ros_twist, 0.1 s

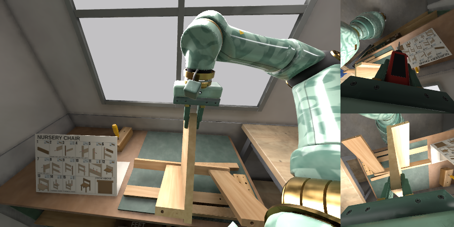R 332 -239 450, -1 2 -100, 59 81 2, 20. L 451 279 527, 6 -27 -96, 98 20 0, 42. Base. Head -31 32. Camera 134 -47 655, 73 -44 -53, -51 -86 0

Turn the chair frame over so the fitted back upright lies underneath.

right_twist: {linear: {x: 0.000, y: 0.000, z: 0.000}, angular: {x: 0.00, y: 0.00, z: 0.00}}
right_gripper: {position: 0.000}
left_twist: {linear: {x: 0.000, y: 0.000, z: 0.000}, angular: {x: 0.00, y: 0.00, z: 0.00}}
left_gripper: {position: 0.032}
cmd_vel: {linear: {x: 0.000, y: 0.000}, angular: {z: 0.00}}
head: {pan: 0.00, tilt: 0.00}
